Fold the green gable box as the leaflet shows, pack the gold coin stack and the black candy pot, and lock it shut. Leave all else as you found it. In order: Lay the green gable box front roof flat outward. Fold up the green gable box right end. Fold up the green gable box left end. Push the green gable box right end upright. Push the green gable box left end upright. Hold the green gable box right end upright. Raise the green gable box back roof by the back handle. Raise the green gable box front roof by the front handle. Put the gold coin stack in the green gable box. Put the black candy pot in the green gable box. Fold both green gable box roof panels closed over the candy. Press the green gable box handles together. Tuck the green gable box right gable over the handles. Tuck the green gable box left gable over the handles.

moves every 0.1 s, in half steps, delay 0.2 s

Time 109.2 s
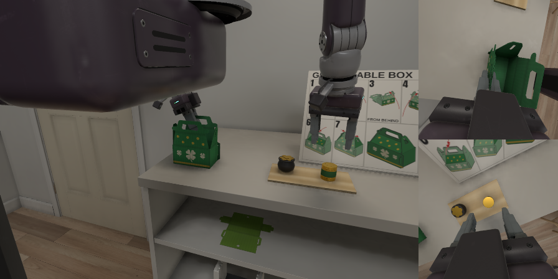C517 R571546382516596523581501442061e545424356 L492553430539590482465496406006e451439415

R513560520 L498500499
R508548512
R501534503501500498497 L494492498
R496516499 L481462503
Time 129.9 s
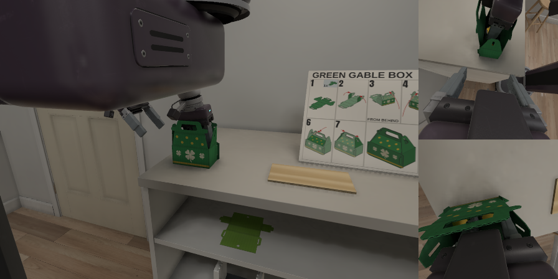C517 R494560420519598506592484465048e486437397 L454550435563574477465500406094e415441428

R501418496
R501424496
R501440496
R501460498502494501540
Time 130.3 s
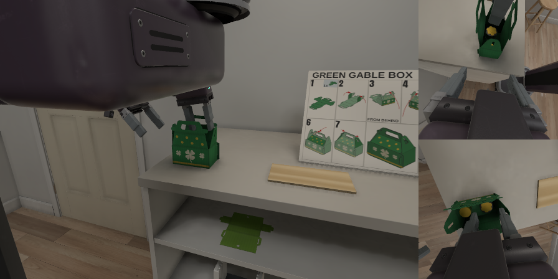C517 R494544420519598506592484465048e486423391 L454550435563574476465500406094e415441428

R499480502507482503540
R499492504511472504540
R497496503513470505513
R497496501514470503500
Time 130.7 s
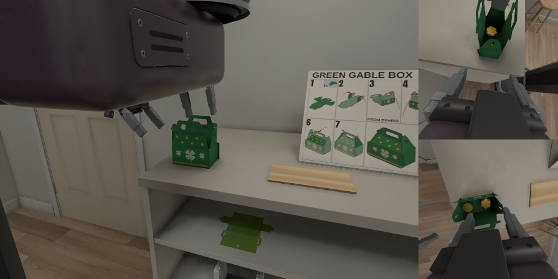C517 R494535420517598509595486471081e487415387 L454550435563574476465500406094e415441428

R497496501512474503500
R498496499510476502500e509496493
R498494499513474501500
R496496500514472502500e511502478
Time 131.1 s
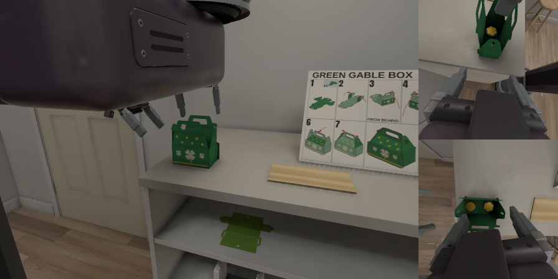C517 R493534421511597522599491490094e489413385 L454550435563574477465500406094e415441428

R497494501515470500500
R498496499515470500500
R497494501518470499500
R496494500516470498500
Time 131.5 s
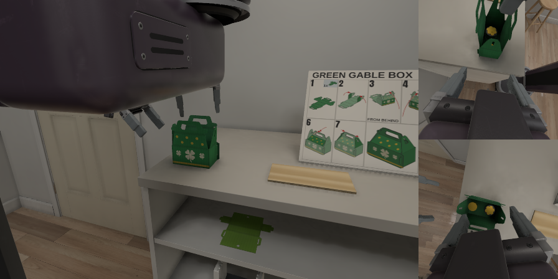C517 R492533422505594533599491510094e491414380 L454550435563574477465500406094e415441428

R496494500504470495500
R497498497490472492500
R500498496483474489500
R500498496481474488500
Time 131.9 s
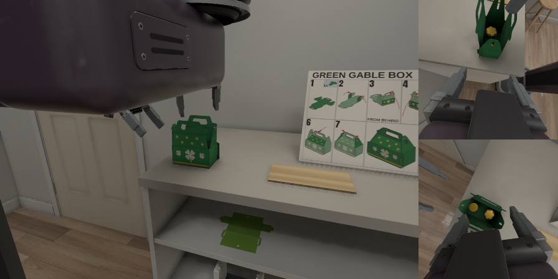C517 R492533423498591542594488531094e493415376 L454550435563574477465500406094e415441428

R497498492480474490500
R497496492481474493500
R499496493481474494500
R498496495481472494500
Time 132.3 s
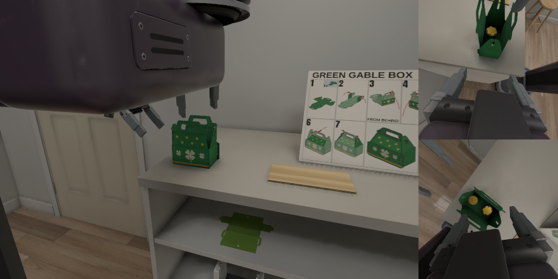C517 R491533422499596529585486550094e493414377 L454550435562574477465500406094e415441428

R498498495481472494500
R498498495480472496500
R499498493480474496500
R500496494482474497500
